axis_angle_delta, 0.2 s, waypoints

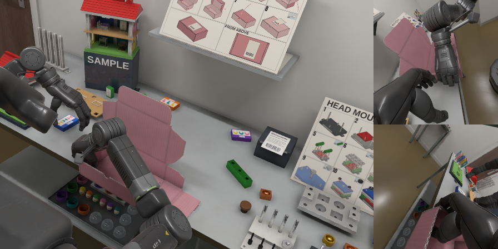R 480 169 20, 17 0 -99, 3 100 0, 29, tips 15 25 124, 21 69 125, 4 69 125, -12 69 122, -27 72 109. L 506 265 120, -7 -2 -100, -38 92 0, 70, tips 15 -4 125, 21 -89 125, 4 -89 125, -12 -90 122, -27 -90 109. Base. Camera -128 -418 793, 75 33 -58, 48 -87 13

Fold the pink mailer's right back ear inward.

right position: 0.0 0.0 1.6; gripper: 3.0; thumb: 0.0 0.0 0.0; index: 0.0 0.0 0.0; middle: 0.0 0.0 0.0; ring: 0.0 0.0 0.0; little: 0.0 0.0 0.0
left gripper: 6.9; thumb: 0.0 0.0 0.0; index: 0.0 0.0 0.0; middle: 0.0 0.0 0.0; ring: 0.0 0.0 0.0; little: 0.0 -0.2 0.0
base: 0.0 0.0 0.0
